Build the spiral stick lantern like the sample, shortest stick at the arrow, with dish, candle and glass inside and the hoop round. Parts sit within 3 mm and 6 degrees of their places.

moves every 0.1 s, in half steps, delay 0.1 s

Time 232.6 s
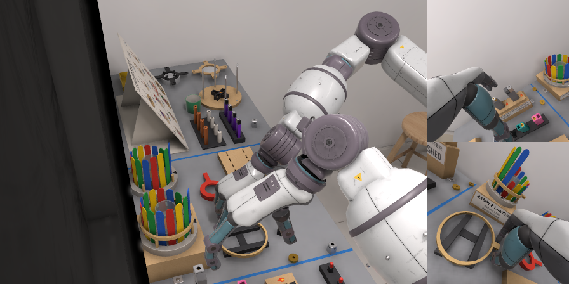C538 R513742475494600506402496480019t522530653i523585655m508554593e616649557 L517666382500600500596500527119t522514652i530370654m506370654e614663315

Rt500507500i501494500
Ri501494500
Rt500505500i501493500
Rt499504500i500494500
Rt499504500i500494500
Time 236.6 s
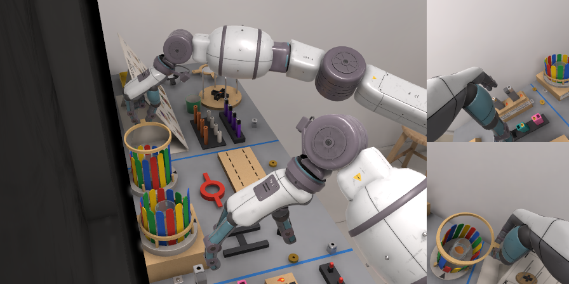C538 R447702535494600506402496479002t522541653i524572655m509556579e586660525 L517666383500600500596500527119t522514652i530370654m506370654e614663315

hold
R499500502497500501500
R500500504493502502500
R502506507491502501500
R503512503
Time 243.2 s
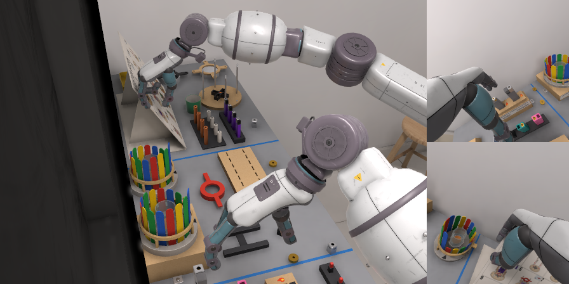C538 R457696548494600501402494480018t521531653i523586655m509554593e596657539 L517666382500600500596500527119t522514652i530370654m506370654e614663315

hold
hold
hold
hold
hold
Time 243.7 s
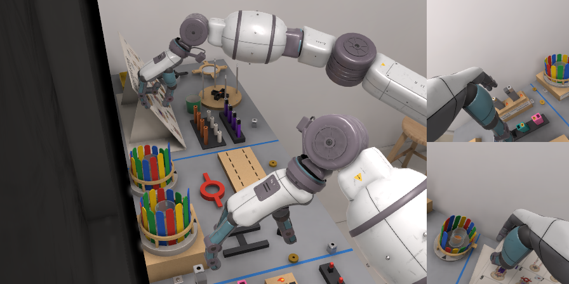C538 R457696548494600501402494480018t521531653i523586655m509554593e596657539 L517666382500600500596500527119t522514652i530370654m506370654e614663315

done
